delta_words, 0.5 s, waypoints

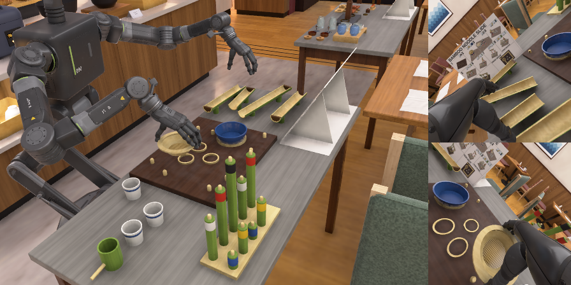R -158 649 1029, 0 100 0, 98 0 -17, 96, tips 16 -24 117, 21 116 118, 4 116 120, -12 113 119, -28 107 101. L 75 626 1554, 0 100 0, -80 0 60, 96, tips 15 12 123, 21 -106 124, 4 -106 125, -13 -107 122, -28 -104 102. Base. Camera 801, -3 54 84, 100 6 0

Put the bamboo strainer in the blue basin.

R right 102 down 7 away 116 tipaway 0t498501500i500496502m500494501r500498501l500502500 L away 1 tipaway 0
